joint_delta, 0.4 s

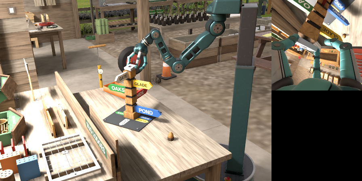R joints -23 39 115 0 -103 -132, 532 271 360, 11 57 -81, -98 20 0, 57, tips 0 -63 152, 29 17 152, -12 7 154. Torso joints 636. Base. Camera -89 1878 892, 34 -86 -38, -94 -35 -5

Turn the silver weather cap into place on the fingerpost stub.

R381477563460451467461t500543492i464479481m524486477 B500500500
